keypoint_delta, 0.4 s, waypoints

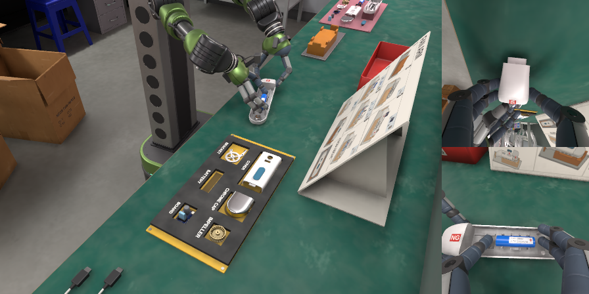R 123 566 866, 66 74 -14, -19 -1 -98, 74, tips 0 -47 146, 12 45 147, -12 45 147. L 154 565 962, -18 82 -54, 95 0 -31, 40, tips 0 27 143, 12 -29 146, -12 -32 146. Base. Camera 603, 0 66 75, 100 0 0

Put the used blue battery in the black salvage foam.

R498501498496500477505501525t500513500i500487500m500487500 L499509501487500504515500495t500459476i500538484m500540484 B500500500
